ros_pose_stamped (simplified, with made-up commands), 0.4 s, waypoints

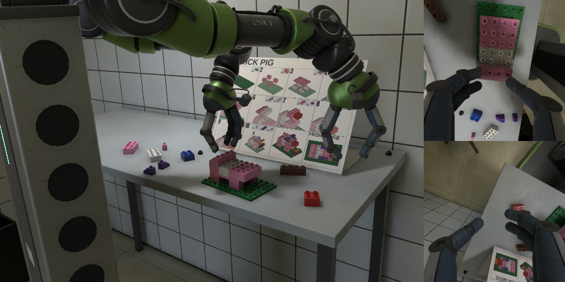R 366 -297 873, 1 0 -100, -70 71 -1, 33, tips 0 -26 146, 12 24 147, -12 24 147. L 280 -4 840, 2 0 -100, -99 -14 -2, 36, tips 0 26 145, 12 -27 146, -12 -27 146. Base. Camera -265 -711 1138, 56 77 -31, 80 -60 -6
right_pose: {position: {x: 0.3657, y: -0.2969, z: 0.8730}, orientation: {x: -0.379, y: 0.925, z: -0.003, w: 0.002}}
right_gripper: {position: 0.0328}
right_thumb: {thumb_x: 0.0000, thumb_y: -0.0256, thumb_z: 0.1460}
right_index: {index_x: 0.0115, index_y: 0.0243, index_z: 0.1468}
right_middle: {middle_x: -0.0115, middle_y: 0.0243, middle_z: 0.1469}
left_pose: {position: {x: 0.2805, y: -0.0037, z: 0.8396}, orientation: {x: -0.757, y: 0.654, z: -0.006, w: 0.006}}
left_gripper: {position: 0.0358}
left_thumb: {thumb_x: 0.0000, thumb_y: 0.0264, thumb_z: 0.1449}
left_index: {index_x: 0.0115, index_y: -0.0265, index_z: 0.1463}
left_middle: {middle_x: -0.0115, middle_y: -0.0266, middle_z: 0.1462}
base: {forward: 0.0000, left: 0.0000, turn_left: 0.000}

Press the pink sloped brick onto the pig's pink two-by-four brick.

right_pose: {position: {x: 0.3657, y: -0.2969, z: 0.8729}, orientation: {x: -0.379, y: 0.925, z: -0.004, w: 0.002}}
right_gripper: {position: 0.0331}
right_thumb: {thumb_x: 0.0000, thumb_y: -0.0256, thumb_z: 0.1459}
right_index: {index_x: 0.0115, index_y: 0.0244, index_z: 0.1467}
right_middle: {middle_x: -0.0115, middle_y: 0.0245, middle_z: 0.1466}
left_pose: {position: {x: 0.2802, y: -0.0050, z: 0.8220}, orientation: {x: -0.757, y: 0.654, z: -0.006, w: 0.006}}
left_gripper: {position: 0.0271}
left_thumb: {thumb_x: 0.0000, thumb_y: 0.0200, thumb_z: 0.1446}
left_index: {index_x: 0.0115, index_y: -0.0210, index_z: 0.1460}
left_middle: {middle_x: -0.0115, middle_y: -0.0223, middle_z: 0.1459}
base: {forward: -0.0001, left: -0.0002, turn_left: 0.000}
